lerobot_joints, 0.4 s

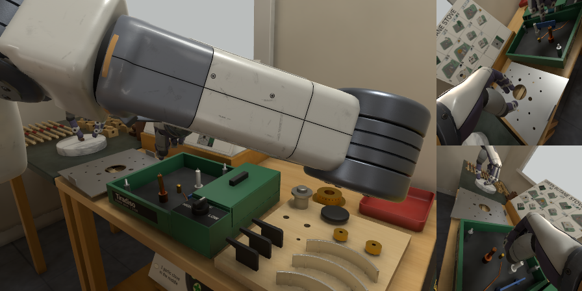R joints 46 63 -69 132 37 -36 38, 441 -99 914, 18 29 -94, 69 64 33, 0, tips 27 49 83, 16 53 126, 6 44 77, -10 41 72, -23 39 67. L joints 95 64 -108 119 81 -40 6, 485 185 932, 0 0 -100, -63 78 0, 24, tips 15 -27 124, 24 -66 125, 7 -67 125, -10 -40 66, -21 -39 59. Torso joints 692. Base. Camera -119 -509 1186, 85 40 -34, 41 -91 -3
{"right_j1.pos": 46.4, "right_j2.pos": 62.7, "right_j3.pos": -69.4, "right_j4.pos": 132.1, "right_j5.pos": 37.4, "right_j6.pos": -36.4, "right_j7.pos": 37.7, "right_grip.pos": 0, "right_thumb_x.pos": 27.4, "right_thumb_y.pos": 48.5, "right_thumb_z.pos": 83.2, "right_index_x.pos": 16.4, "right_index_y.pos": 53.3, "right_index_z.pos": 126.1, "right_middle_x.pos": 6.4, "right_middle_y.pos": 44.2, "right_middle_z.pos": 77.3, "right_ring_x.pos": -10.1, "right_ring_y.pos": 41.2, "right_ring_z.pos": 71.5, "right_little_x.pos": -23.1, "right_little_y.pos": 38.8, "right_little_z.pos": 67.2, "left_j1.pos": 94.6, "left_j2.pos": 63.8, "left_j3.pos": -107.7, "left_j4.pos": 118.8, "left_j5.pos": 81.4, "left_j6.pos": -40.0, "left_j7.pos": 6.2, "left_grip.pos": 25, "left_thumb_x.pos": 15.2, "left_thumb_y.pos": -27.2, "left_thumb_z.pos": 124.5, "left_index_x.pos": 23.8, "left_index_y.pos": -66.0, "left_index_z.pos": 125.2, "left_middle_x.pos": 6.8, "left_middle_y.pos": -66.6, "left_middle_z.pos": 125.4, "left_ring_x.pos": -10.2, "left_ring_y.pos": -40.1, "left_ring_z.pos": 65.8, "left_little_x.pos": -21.1, "left_little_y.pos": -38.6, "left_little_z.pos": 59.5, "t1.pos": 691.7, "forward.pos": 0.0, "left.pos": 0.0, "turn_left.pos": 0.0}

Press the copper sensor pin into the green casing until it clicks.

{"right_j1.pos": 44.4, "right_j2.pos": 62.6, "right_j3.pos": -69.7, "right_j4.pos": 132.2, "right_j5.pos": 35.0, "right_j6.pos": -35.4, "right_j7.pos": 38.0, "right_grip.pos": 0, "right_thumb_x.pos": 21.3, "right_thumb_y.pos": 44.9, "right_thumb_z.pos": 80.6, "right_index_x.pos": 16.6, "right_index_y.pos": 48.7, "right_index_z.pos": 124.8, "right_middle_x.pos": 6.4, "right_middle_y.pos": 43.2, "right_middle_z.pos": 74.3, "right_ring_x.pos": -9.9, "right_ring_y.pos": 39.9, "right_ring_z.pos": 67.4, "right_little_x.pos": -22.2, "right_little_y.pos": 38.8, "right_little_z.pos": 59.2, "left_j1.pos": 94.6, "left_j2.pos": 63.8, "left_j3.pos": -107.7, "left_j4.pos": 118.9, "left_j5.pos": 81.4, "left_j6.pos": -40.0, "left_j7.pos": 6.2, "left_grip.pos": 25, "left_thumb_x.pos": 15.2, "left_thumb_y.pos": -26.8, "left_thumb_z.pos": 124.5, "left_index_x.pos": 23.8, "left_index_y.pos": -65.8, "left_index_z.pos": 125.7, "left_middle_x.pos": 6.8, "left_middle_y.pos": -66.7, "left_middle_z.pos": 125.5, "left_ring_x.pos": -10.2, "left_ring_y.pos": -40.2, "left_ring_z.pos": 65.8, "left_little_x.pos": -21.5, "left_little_y.pos": -38.6, "left_little_z.pos": 59.1, "t1.pos": 691.6, "forward.pos": 0.1, "left.pos": -0.1, "turn_left.pos": 0.0}
